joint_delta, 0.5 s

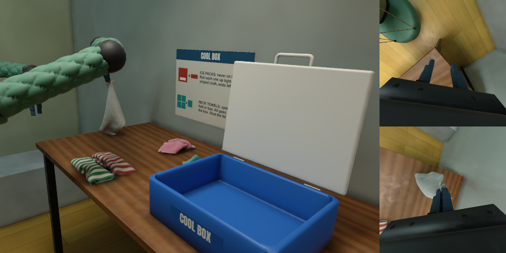R joints 114 23 -97 89 -83 68 -47, 875 78 332, 38 28 -88, 82 34 46, 3. L joints 114 64 -105 134 102 -88 9, 546 263 158, 0 0 -100, 86 50 0, 41. Torso joints 532. Camera -76 -1317 525, 74 61 -27, 64 -77 3

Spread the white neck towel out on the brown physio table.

R506553499588487499536497 L500500500500500500499500
